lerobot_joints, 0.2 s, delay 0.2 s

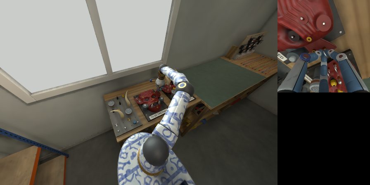R joints -111 -70 -117 63 -59 77 49, 506 -401 941, 0 0 -100, 45 -89 0, 0, tips 0 -7 147, 6 4 147, -5 4 147. Torso joints 587. Base. Camera 10 111 1612, 60 -34 -72, -49 -87 0
{"j1.pos": -110.6, "j2.pos": -70.0, "j3.pos": -117.0, "j4.pos": 63.2, "j5.pos": -59.3, "j6.pos": 76.7, "j7.pos": 48.8, "grip.pos": 0, "thumb_x.pos": 0.0, "thumb_y.pos": -7.3, "thumb_z.pos": 147.3, "index_x.pos": 6.1, "index_y.pos": 4.2, "index_z.pos": 147.1, "middle_x.pos": -5.0, "middle_y.pos": 3.7, "middle_z.pos": 147.1, "t1.pos": 587.1, "forward.pos": 0.0, "left.pos": 0.0, "turn_left.pos": 0.0}

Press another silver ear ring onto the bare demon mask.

{"j1.pos": -110.6, "j2.pos": -70.8, "j3.pos": -117.4, "j4.pos": 62.8, "j5.pos": -59.7, "j6.pos": 76.1, "j7.pos": 48.4, "grip.pos": 0, "thumb_x.pos": 0.0, "thumb_y.pos": -2.8, "thumb_z.pos": 144.8, "index_x.pos": 0.9, "index_y.pos": 0.3, "index_z.pos": 144.1, "middle_x.pos": -0.1, "middle_y.pos": -0.3, "middle_z.pos": 144.0, "t1.pos": 587.1, "forward.pos": 0.0, "left.pos": 0.0, "turn_left.pos": 0.0}
